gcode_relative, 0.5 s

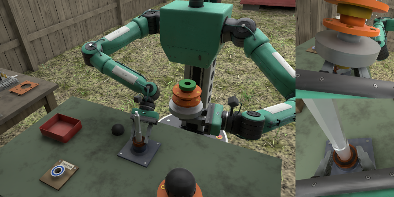R 664 10 63, 77 14 -62, 17 -99 -1, 51. L 637 187 240, 18 -98 0, -98 -18 -1, 35. Base. Camera 1201 392 715, -70 -43 -57, -50 87 -4

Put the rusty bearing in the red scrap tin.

T1 G91 G1 X0.1 Y0.1 Z48.0 A-0.3 B0.1 C0.0 S40.9
T2 G91 G1 X0.0 Y0.0 Z0.0 A0.0 B0.0 C0.0 S0.0
